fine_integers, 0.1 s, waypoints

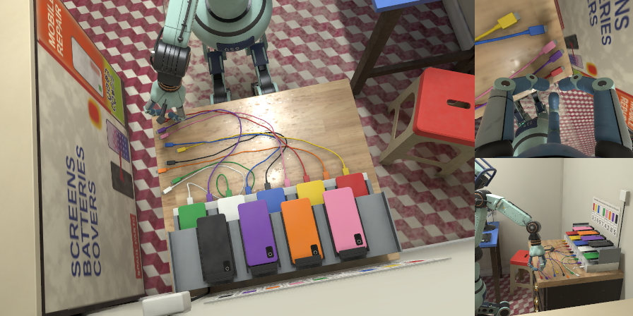R 392 -243 41, 8 -31 -95, -76 -64 15, 17, tips 0 -16 133, 14 8 133, -14 8 133. Base. Camera 867 -41 1054, -28 -2 -96, 17 98 -7
39192,-24315,4142,26208,-11823,2882,1690,0,-1632,13270,1423,836,13301,-1432,826,13302,0,0,0

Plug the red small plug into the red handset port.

39372,-24907,1509,26260,-11712,2958,1748,0,-1627,13270,1409,835,13306,-1474,814,13302,47,57,0
